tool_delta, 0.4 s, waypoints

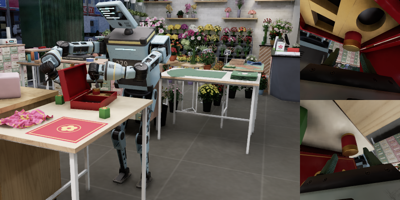R -580 447 2029, 48 77 42, -65 -1 76, 79. L -381 432 2070, -8 68 73, -99 0 -11, 64. Base. Camera 525, 0 25 97, 100 -2 0

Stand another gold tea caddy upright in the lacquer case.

R500500525500500499500 L527488451495519513500
